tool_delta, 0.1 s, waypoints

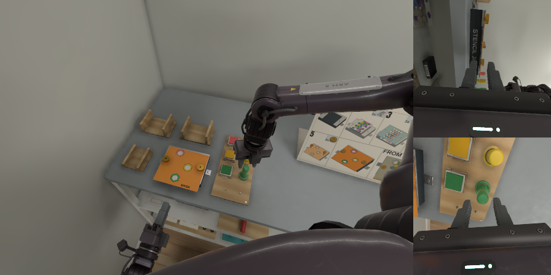R 145 591 338, 0 100 0, 100 0 9, 39. L -140 662 209, 27 -1 96, 0 -100 -1, 18. Base. Head -18 52. Camera 1555, 0 79 61, 100 0 0

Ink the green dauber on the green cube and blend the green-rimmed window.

R500500507500500500500 L500500500500500500500 B500500500 E503500
